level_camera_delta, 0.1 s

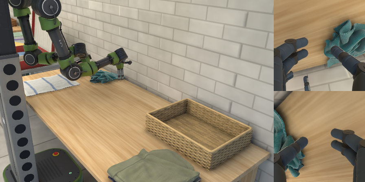R -108 685 1802, 0 96 29, 20 29 -94, 40, tips 0 -29 145, 12 28 146, -12 28 147. L -310 661 1807, 28 93 25, -29 -17 94, 40, tips 0 29 146, 12 -28 147, -12 -28 147. Base. Camera 777, 1 41 91, 100 -2 0

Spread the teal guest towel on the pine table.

R495494509500495493501t500500500i500500500m500500500 L492487523500485484499t500500500i500500500m500500500 B500500500
